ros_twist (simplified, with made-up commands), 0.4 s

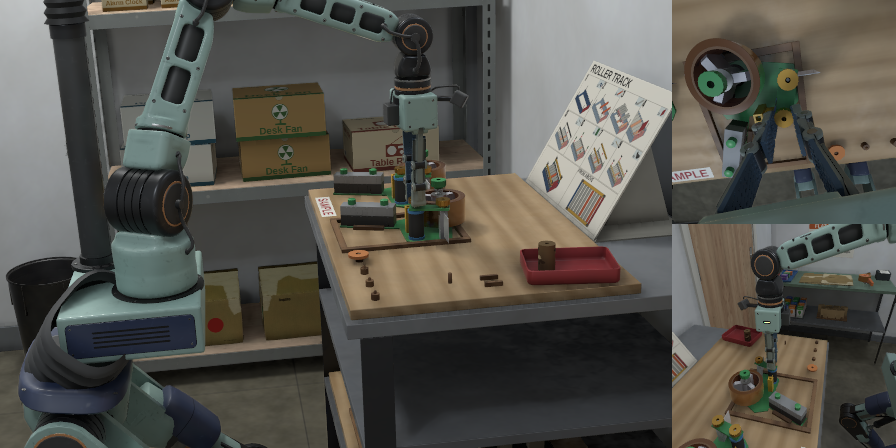R 489 145 110, 0 1 -100, 10 -99 -1, 23. Base. Camera 159 -1558 614, 10 95 -31, 99 -12 -5

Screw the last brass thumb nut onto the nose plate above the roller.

twist: {linear: {x: 0.000, y: 0.000, z: 0.000}, angular: {x: 0.00, y: 0.00, z: -0.01}}
gripper: {position: 0.038}
cmd_vel: {linear: {x: 0.000, y: 0.000}, angular: {z: 0.000}}
